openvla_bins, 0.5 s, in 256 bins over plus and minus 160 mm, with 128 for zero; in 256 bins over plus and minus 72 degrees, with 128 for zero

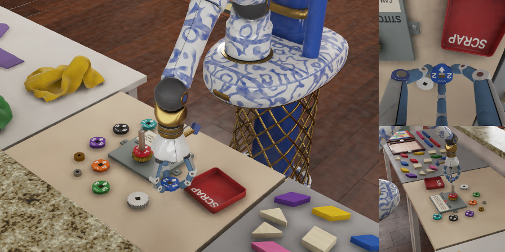R -47 137 1430, -2 83 56, 32 54 -78, 42, tips 0 -29 146, 25 14 146, -25 14 146. Base. Camera 980, 2 -83 -56

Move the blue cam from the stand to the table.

130 156 140 128 128 128 87 128 116 131 142 136 133 114 136 133 128 128 128
